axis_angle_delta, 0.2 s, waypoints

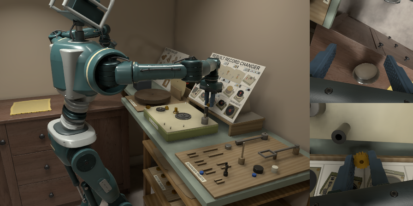R 586 -270 120, 0 0 -100, -1 100 0, 24. L 308 330 252, 0 0 -100, -100 1 0, 80. Base. Camera -397 -1093 583, 57 75 -35, 80 -60 1

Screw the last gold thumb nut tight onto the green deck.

right position: 0.7 5.9 0.0; rotation: 0.52 -0.26 -0.81 0.2; gripper: 0.0
left position: 0.0 0.0 0.0
